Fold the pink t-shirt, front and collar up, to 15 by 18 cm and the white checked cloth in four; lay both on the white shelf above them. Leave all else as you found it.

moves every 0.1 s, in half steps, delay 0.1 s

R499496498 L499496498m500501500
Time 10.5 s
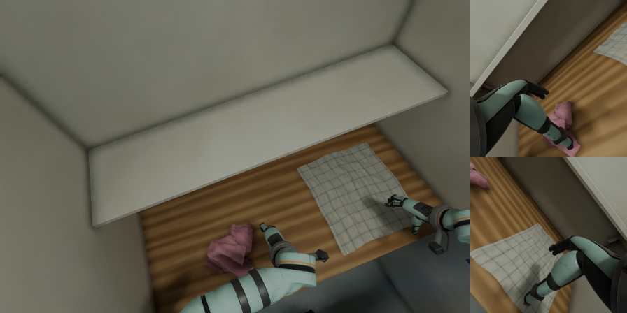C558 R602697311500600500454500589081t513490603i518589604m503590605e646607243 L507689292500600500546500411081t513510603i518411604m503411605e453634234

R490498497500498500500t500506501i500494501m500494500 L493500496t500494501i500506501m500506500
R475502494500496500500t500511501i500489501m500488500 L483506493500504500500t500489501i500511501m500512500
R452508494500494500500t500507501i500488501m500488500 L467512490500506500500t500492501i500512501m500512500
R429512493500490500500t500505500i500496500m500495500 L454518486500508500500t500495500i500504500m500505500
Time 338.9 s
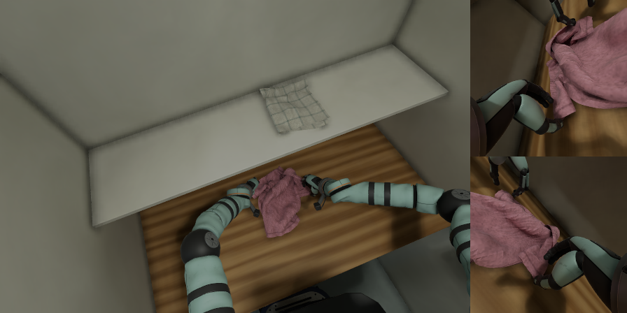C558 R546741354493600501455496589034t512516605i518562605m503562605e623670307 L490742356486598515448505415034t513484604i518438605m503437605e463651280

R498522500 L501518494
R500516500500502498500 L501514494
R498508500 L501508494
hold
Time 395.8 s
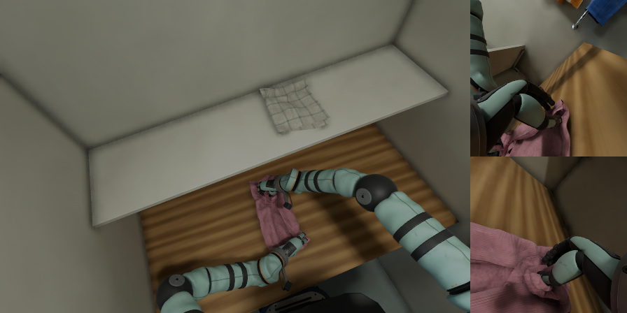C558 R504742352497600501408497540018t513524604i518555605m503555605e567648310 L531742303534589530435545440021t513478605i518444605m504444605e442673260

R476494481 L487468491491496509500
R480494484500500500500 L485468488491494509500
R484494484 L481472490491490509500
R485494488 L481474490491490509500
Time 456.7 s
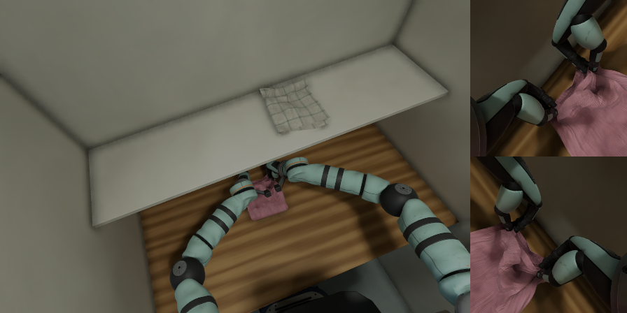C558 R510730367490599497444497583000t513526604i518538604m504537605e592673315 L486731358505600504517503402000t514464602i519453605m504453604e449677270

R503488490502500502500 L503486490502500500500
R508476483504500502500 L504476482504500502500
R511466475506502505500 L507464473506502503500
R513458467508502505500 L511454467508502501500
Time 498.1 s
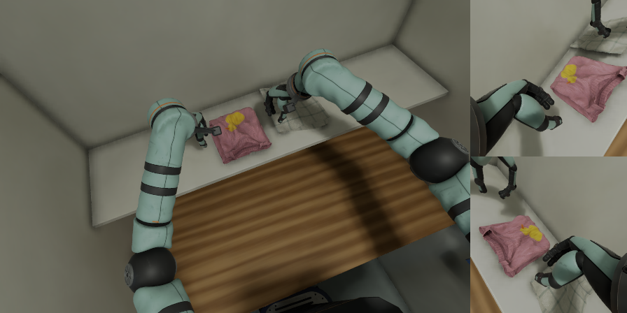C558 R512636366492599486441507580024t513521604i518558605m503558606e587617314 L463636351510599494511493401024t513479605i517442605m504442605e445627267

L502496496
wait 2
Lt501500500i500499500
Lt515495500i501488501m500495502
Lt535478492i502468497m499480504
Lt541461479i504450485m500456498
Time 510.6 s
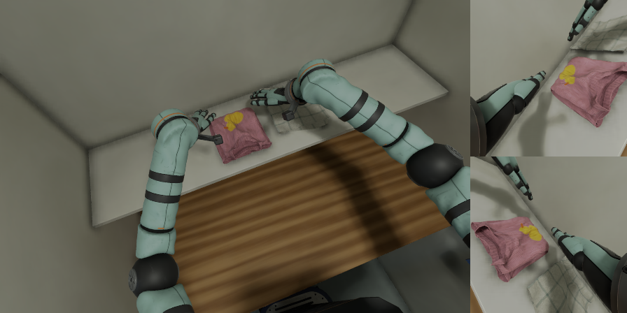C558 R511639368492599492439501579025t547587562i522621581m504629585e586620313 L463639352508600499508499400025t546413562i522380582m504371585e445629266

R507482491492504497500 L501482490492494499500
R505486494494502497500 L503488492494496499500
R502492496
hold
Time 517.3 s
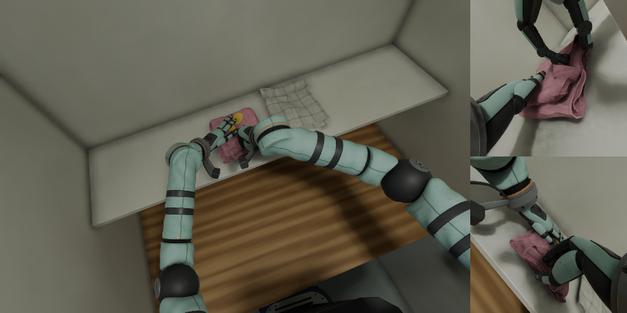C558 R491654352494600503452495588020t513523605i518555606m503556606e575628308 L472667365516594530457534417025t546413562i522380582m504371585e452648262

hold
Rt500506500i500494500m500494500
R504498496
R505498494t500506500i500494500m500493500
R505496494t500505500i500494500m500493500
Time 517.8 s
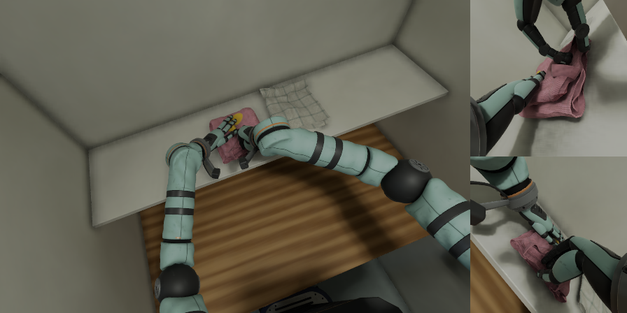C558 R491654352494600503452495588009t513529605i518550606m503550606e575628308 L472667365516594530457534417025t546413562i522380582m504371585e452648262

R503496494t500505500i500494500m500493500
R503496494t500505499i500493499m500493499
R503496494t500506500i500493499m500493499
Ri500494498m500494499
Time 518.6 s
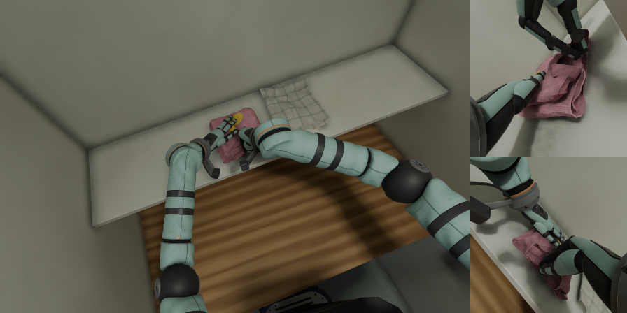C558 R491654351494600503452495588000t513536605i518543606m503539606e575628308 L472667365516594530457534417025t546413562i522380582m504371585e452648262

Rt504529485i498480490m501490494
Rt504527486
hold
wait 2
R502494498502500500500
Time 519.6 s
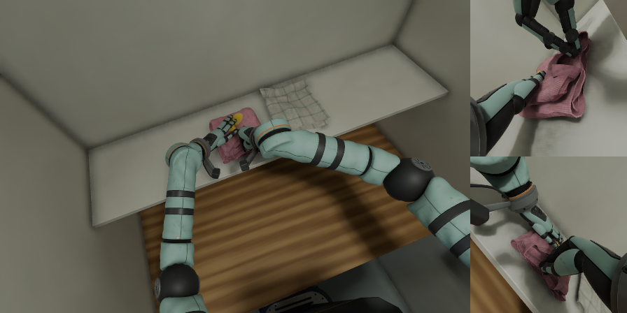C558 R491653351493600506452492588000t512539604i518542605m504538605e576627309 L472667365516594530457534417025t546413562i522380582m504371585e452648262

R502488498508500505500
R502490500506500505500
R502492500506498503500t501498500i500499500m500504500
R502494500508500503500i500499500
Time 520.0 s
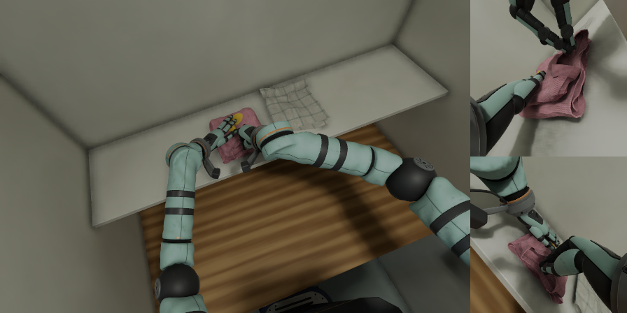C558 R491651352490599511452486587000t512538604i518543606m504538605e578628309 L472667365516594530457534417025t546413562i522380582m504371585e452648262

R502494500508500503500t501501499i500498499m500503500
R500496502506500503500t501510496i499492497m500498499
R500498502506500505500t501509497i499494497m500498499
R502498504508500505500t501504499i499498499m499500500
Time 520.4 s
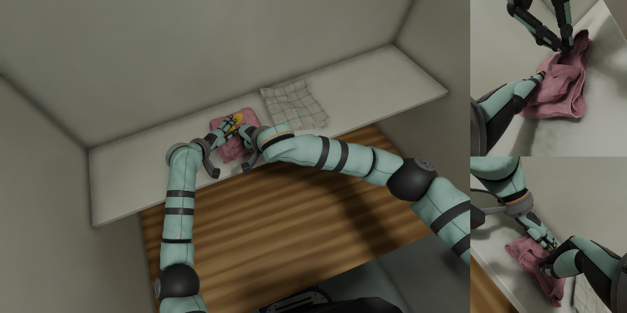C558 R490651353488598516453480586000t512537604i518541605m504540605e578629309 L472667365516594530457534417025t546413562i522380582m504371585e452648262

R502498504508500505500t500502499i500499500m500501500
R500500504506500503500t500502499i501500500
R500500504506500503500
R500500504506500505500t500503499i500499499
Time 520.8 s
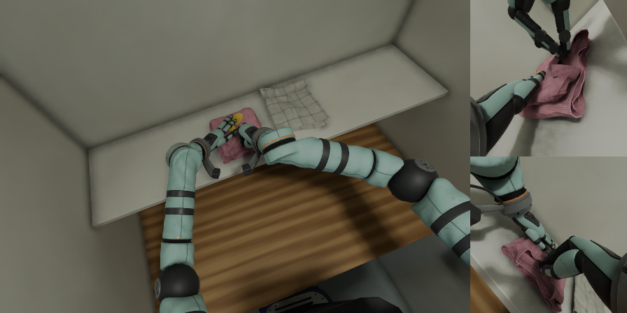C558 R490651354485597521453475585000t512536604i519542605m504541605e579630309 L472667365516594530457534417025t546413562i522380582m504371585e452648262

R500500502508500505500t500502499
R502502498508500503500
R504506496506500503500
R502508498504500502500t500503499
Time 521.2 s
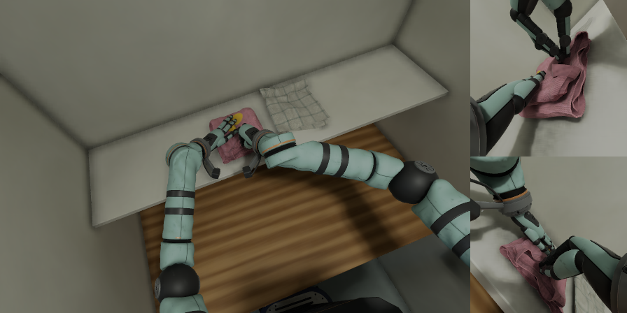C558 R490653355483595525454469583000t512535604i519541605m504541604e580632309 L472667365516594530457534417025t546413562i522380582m504371585e452648262

R502508498504500502500t500504499
R502508496504500502500t500505498i500499499m500498500
R502508496t501513496i499494498m500494499
R504506498502500502500t503522491i498488494m500491497
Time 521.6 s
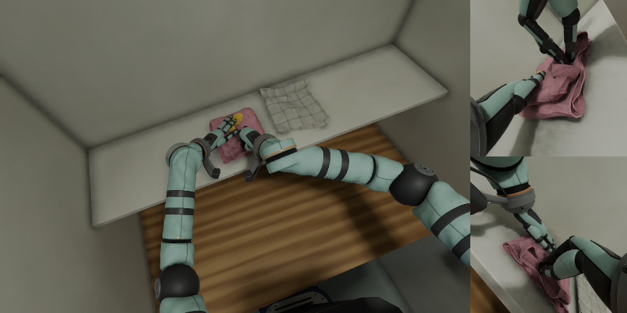C558 R490655355482594528455467583000t512536604i519540605m504540605e581634308 L472667365516594530457534417025t546413562i522380582m504371585e452648262

R504504498t504527487i497484492m501490495
R502502498502500500500t504526487i498483491
Ri499482491
hold
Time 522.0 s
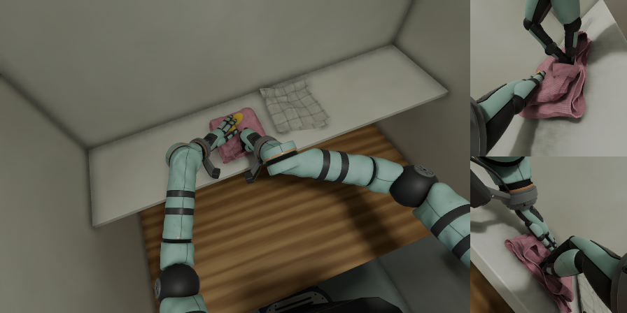C558 R490656355481594529455466582000t511540603i517539604m503539605e581635308 L472667365516594530457534417025t546413562i522380582m504371585e452648262

hold
R502496496m502490494
R505496494
R505496492
R505496490
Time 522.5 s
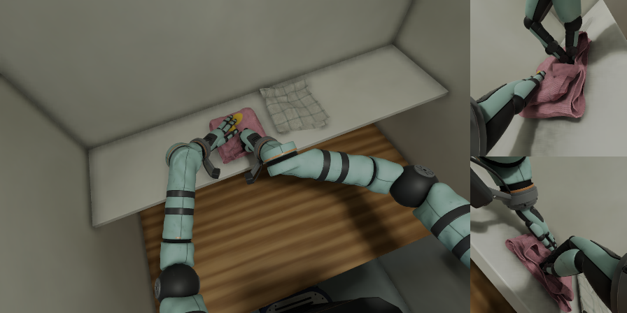C558 R490656354481594529455466582000t511540603i517539604m503539605e582635308 L472667365516594530457534417025t546413562i522380582m504371585e452648262

R507498489
R507498487
R505498486
R505498488
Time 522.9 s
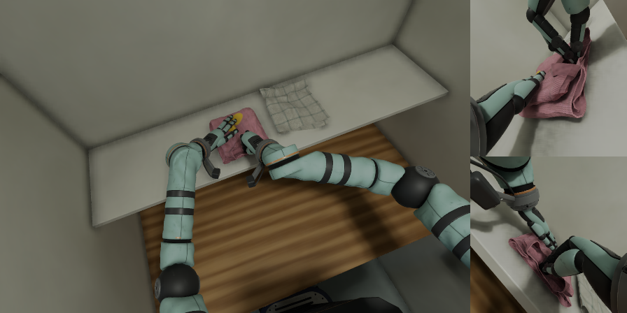C558 R491656352481594529455466582000t511540603i517539604m503539605e583636308 L472667365516594530457534417025t546413562i522380582m504371585e452648262

R507496487500500502500
R507496487
R505498488
hold
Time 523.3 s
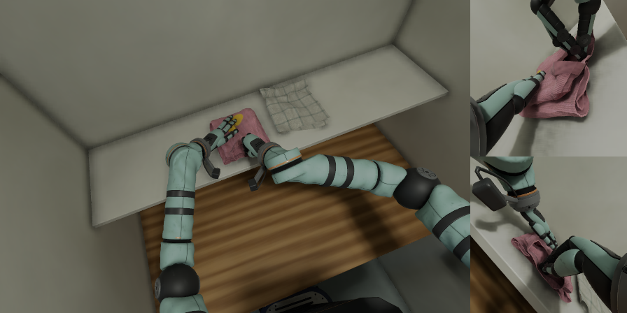C558 R492656350480594529455465582000t511540603i517539604m503539605e584637308 L472667365516594530457534417025t546413562i522380582m504371585e452648262

R503498494
hold
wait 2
L502498498
R502498496 L502500498
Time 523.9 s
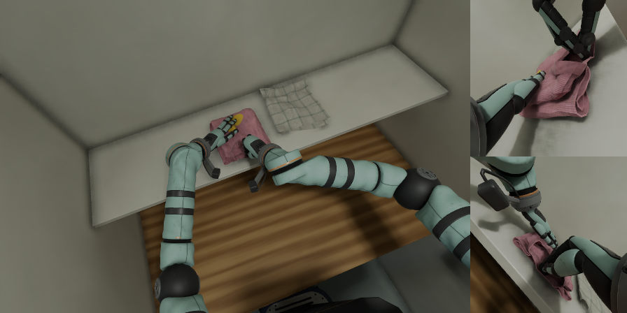C558 R492656349480594529455465582000t511540603i517539604m503539605e584638308 L472667365516594530457534417025t546413562i522380582m504371585e452648262

R505500494498500500500 L502502498502500502500
R505502492 L502504498
L502504498
R502500496 L502500500
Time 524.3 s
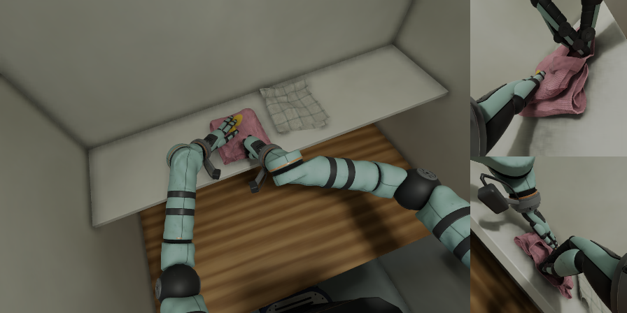C558 R492657349480594528455466583000t511540603i517539604m503539605e584638308 L472668365515594531456535417025t546413562i522380581m504371585e453648262

L500498502
L500498504i501500500
L499498506
L499496508
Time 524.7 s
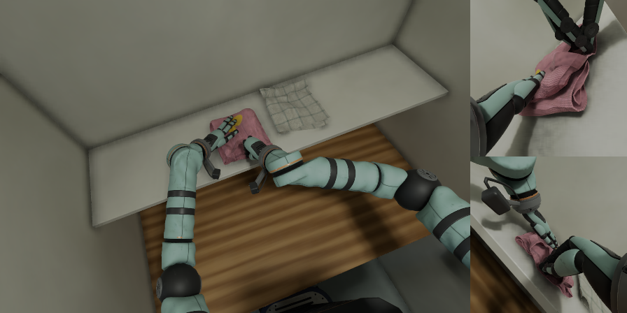C558 R492657348481594528455466583000t511540603i517539604m503539605e584638308 L472668366515594531456535417025t546413562i523379581m504371585e453647263

L497496508
L497498508
L499498506i499500500
L502496504
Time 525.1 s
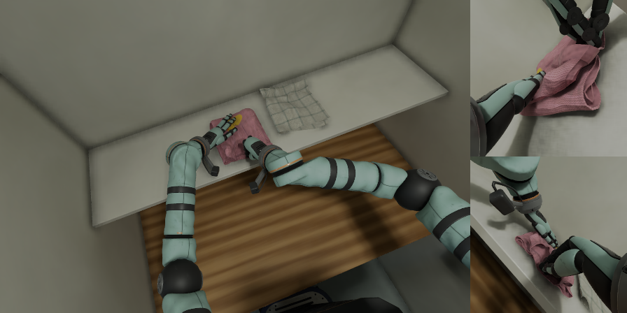C558 R492657349481594528455466583000t511540603i517539604m503539605e584638308 L471668368515594531456535417025t547413562i523379581m504371585e454645265

hold
hold
R502492498 L500488498
R502482498t504515494i499493497m501498499 L500478498
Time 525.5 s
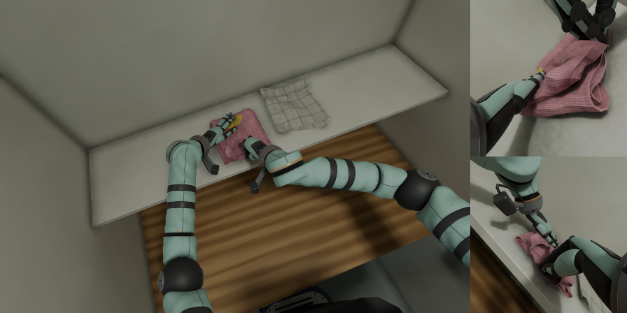C558 R492657348481594528455466583000t511540603i517539604m503539605e584638308 L471668369515594531456534417025t547413562i522379581m504371585e455645265

R502468498t502485503i501519504m499520503e497480508 L502464498498500500500
R502460498t500457502i502541503m499543502 L502456498
R502462496t500456501i502544499m500544499 L500458496
R502468496t501463497i500532496m502529497 L500462496498498500500
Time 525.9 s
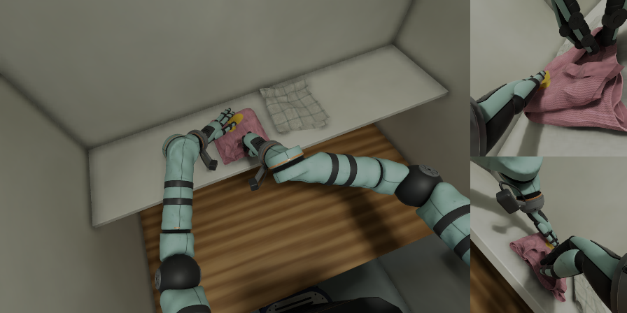C558 R492650349480594528455466583039t511516607i519567609m502568609e584634309 L471661369515594530456534417025t547413562i522379581m504371585e453641266

R502472500498500498500m502514496 L500468496496492500500
R506478503494498497500m501506498 L501472494494488499500
R510482503492496499500 L499474492492486501500
R514484505492496499500m500501500 L495478489492486501500
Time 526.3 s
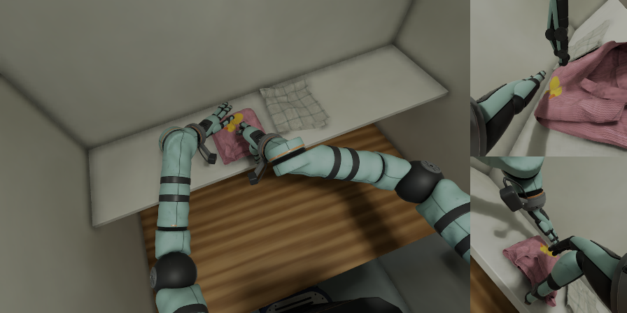C558 R493646349481595525454469583081t512490603i518589604m504589605e584631310 L470655369514595527462531413025t547413562i522379581m504371585e452639267

R515484508494498497500 L493480485492486499500
R517484508494498497500 L494480483492486499500
R519486510492496497500 L492482481492486501500
R521488510492496497500 L492482481492486501500
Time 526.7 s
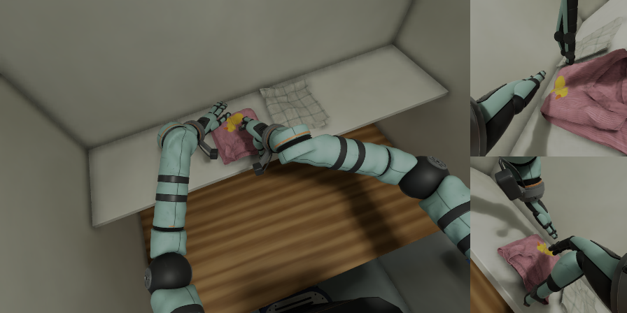C558 R496643351483597518451476584081t512489603i518589604m504590605e586629311 L468650365510597522474524407025t547413562i522379581m504371585e449638266

R521490510492498497500 L492482481492486501500
R521490512492498497500 L492482481492486501500
R523488512492496499500 L492484481492486501500
R523488512492496499500 L494484481492486501500
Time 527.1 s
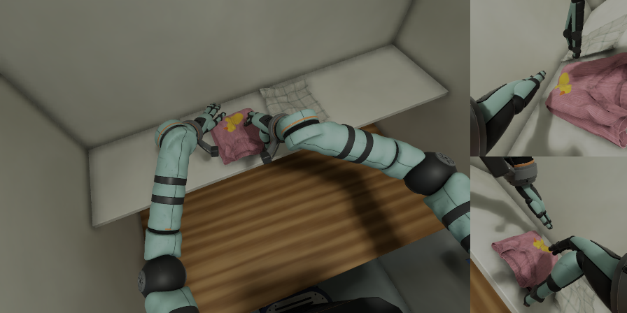C558 R500641354484598513449481584081t512489603i518589604m504590605e588627312 L465648362508598518483519403025t547413562i522379581m504371585e447636265

R521490512492498497500 L496482481492486501500
R519488512492498497500 L496480481490486499500
R519488512490496497500 L496480481490488499500
R519490514488496495500 L498478484490488499500
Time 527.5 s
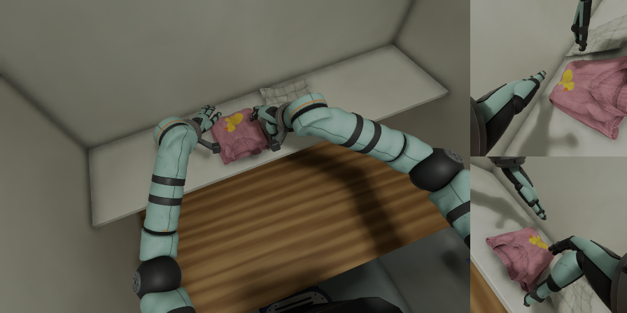C558 R504639357486599506446487583081t512489603i518589604m504590605e590624313 L464644358507599512494512401025t547413562i522379581m504371585e445634265

R519490514488496495500 L500478484488488499500
R518490516488496497500 L500480484486490499500e509484511
R518490518488496497500 L500478482488490499500
R520490516490496495500 L502478482488490497500
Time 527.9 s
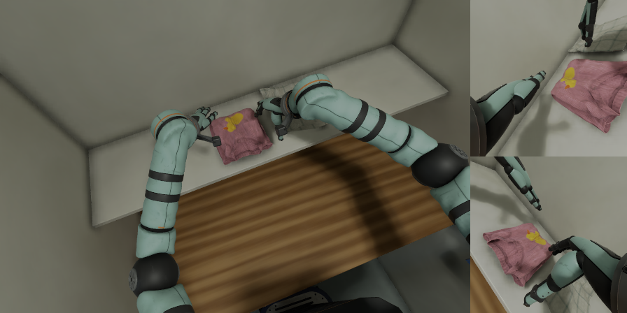C558 R509638361489599495443498582081t512489603i518589604m504590605e589621314 L463640354507600502504502400025t547413562i522379581m504371585e446631266

R518490516490496495500 L502480482488490497500
R516492516490498497500 L502480482490490499500
R513494509492498497500 L501484486492492499500
R510494505496498498500 L501490490494496499500
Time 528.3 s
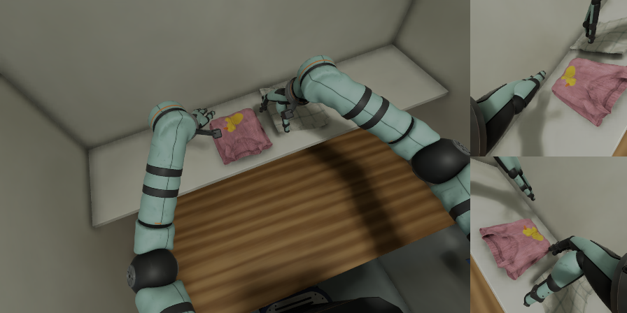C558 R512637365492599488441505581081t512489603i518589604m504590605e588617314 L463637351509600496510495401025t547413562i522379581m504371585e445627267

hold
R502496498500500500500
hold
hold
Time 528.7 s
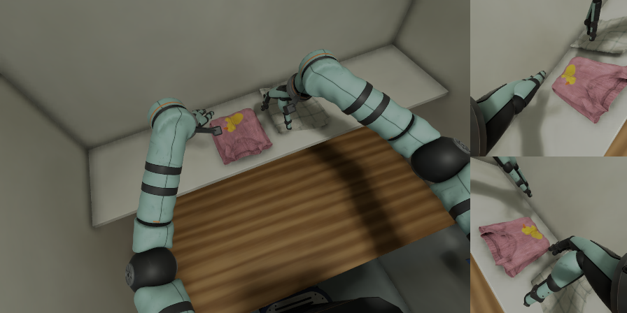C558 R512636365493599486441507580081t512489603i518589604m504590605e587617314 L463636351509599494511493401025t547413562i522379581m504371585e445627267

hold
Lt509507504i499504505m500502502
Lt519528517i498512512m500510509
Lt512552532i496524519m500525516
Lt483571537i497525517m500528515
Lt451573525i498516510m500527510
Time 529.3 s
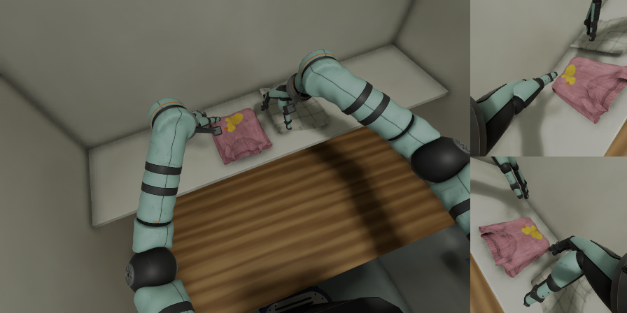C558 R512636365493599486441507580081t512489603i518589604m504590605e587617314 L463636351509599494511493401050t561460593i519401599m504394601e445627267

Lt454549511i499510505m500517504
Lt472526499
Lt490511497
R505498494 L503496494t495505498
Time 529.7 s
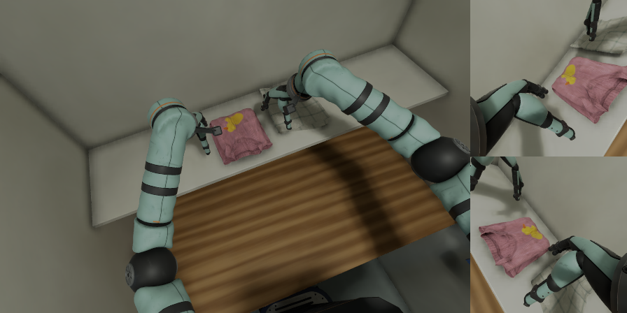C558 R512636365493599486441507580081t512489603i518589604m504590605e587617314 L463636351509599494511493401081t516507604i518410604m504410605e445627267

R512498485504500502500 L508496483504500500500
R521496470510500505500 L515496467510498501500
R533494451515500508500 L526496446518498502500
R543494436521500510500 L534494429522500504500
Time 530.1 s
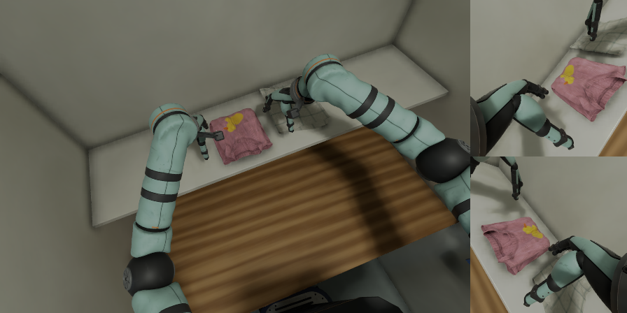C558 R515636361490599492441501580081t512489603i518589604m504590605e597622314 L465636346509600500512499401081t513511603i518410604m504410605e441632262

R547496431523500512500 L538496422524500504500
R547498431521500512500 L538498424524500502500e480548456
R545498434521502512500 L535498429524500504500
R542502440521502510500 L533504435524498504500
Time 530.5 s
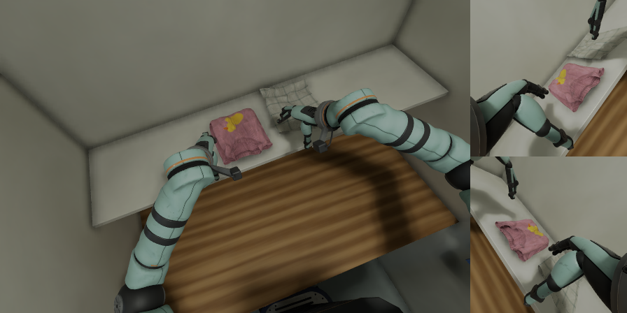C558 R525636347481598510442481579081t512489603i518589604m504590605e615630311 L473636330505598519512518402081t513511603i518410604m504410605e436642252

R540516444521504510500 L532516439524498504500
R538530446521508510500 L532530441521496506500
R538542446521508508500 L530542443521496506500
R535546451521508508500 L528546447521496506500
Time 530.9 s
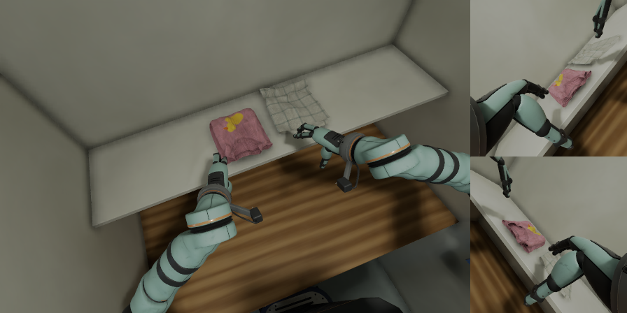C558 R534641336474593527448463577081t512489603i518589604m504590605e627641303 L480641318500593537513537408081t513511603i518410604m504410605e435654241

R526536462516506506500 L522536460516496504500
R515524475508504503500 L515524475508498503500
R505512490504502502500 L505512490504500502500
L500502498
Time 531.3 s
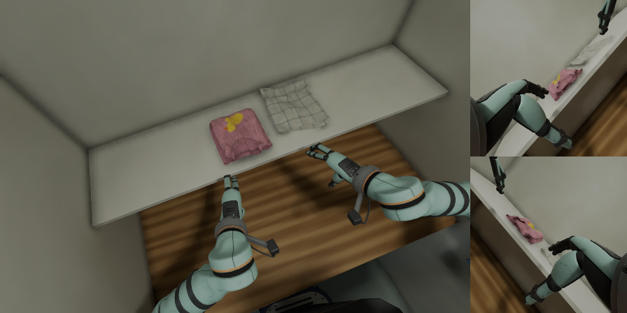C558 R538648329472588538453453575081t512489603i518589604m504590605e631648297 L484648310496588547514547413081t513511603i518410604m504410605e437660234

hold
hold
R502496496
hold
